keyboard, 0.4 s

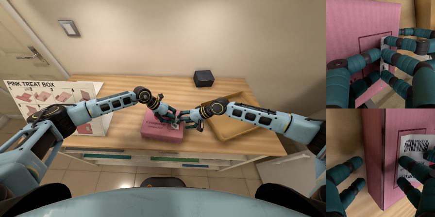R 114 569 311, -58 81 9, -80 -59 12, 50, tips 19 -33 131, 19 33 131, -19 33 131, -19 -32 131. L 48 536 312, 63 77 -11, 76 -64 -12, 0, tips 19 7 127, 19 -7 128, -19 -7 128, -19 7 128. Base. Head 0 54. Camera 616, 0 81 58, 100 0 0

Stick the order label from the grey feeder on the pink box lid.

R> x15 middle 0 -1 -1 L> r1 thumb 0 2 1 index 0 -1 0 middle 0 -2 0 ring 0 2 0
